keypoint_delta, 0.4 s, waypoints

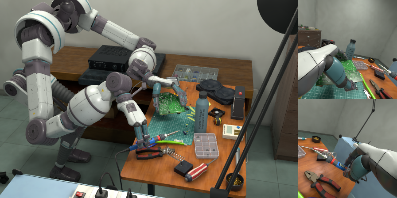R -43 825 986, 17 96 -22, 28 -26 -92, 12, tips 22 40 153, 31 73 155, 6 73 155. L 77 827 1238, 18 64 -75, -98 21 -5, 95, tips 22 -3 154, 30 -116 155, 5 -120 154. Camera 937, -1 54 84, 100 2 0

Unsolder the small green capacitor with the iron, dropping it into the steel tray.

R500457595515487454514488482t504535486i498478491m501488495 L485412543577558573530515557t500473500i498518501m502517500
